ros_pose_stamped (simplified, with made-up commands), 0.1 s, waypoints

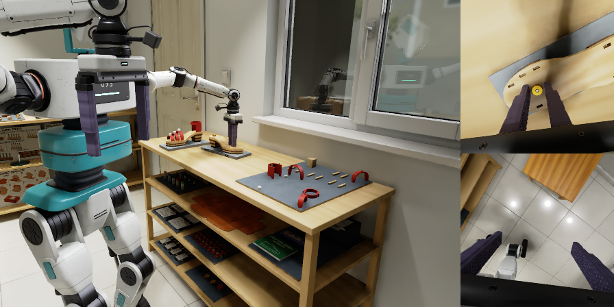R 459 -277 319, 0 0 -100, 0 -100 0, 128. L 257 733 62, 0 0 -100, -79 61 0, 27. Base. Camera 911 -739 472, -40 88 -28, 91 42 1
right_pose: {position: {x: 0.4585, y: -0.2766, z: 0.3191}, orientation: {x: -1.000, y: 0.000, z: 0.000, w: 0.000}}
right_gripper: {position: 0.1280}
left_pose: {position: {x: 0.2573, y: 0.7329, z: 0.0620}, orientation: {x: 0.440, y: -0.898, z: 0.000, w: 0.000}}
left_gripper: {position: 0.0269}
base: {forward: 0.0000, left: 0.0000, turn_left: 0.000}

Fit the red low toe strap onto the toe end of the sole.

right_pose: {position: {x: 0.4588, y: -0.2766, z: 0.3193}, orientation: {x: -1.000, y: 0.000, z: 0.000, w: 0.000}}
left_pose: {position: {x: 0.2573, y: 0.7329, z: 0.0640}, orientation: {x: 0.440, y: -0.898, z: 0.000, w: 0.000}}
base: {forward: -0.0005, left: 0.0002, turn_left: 0.000}
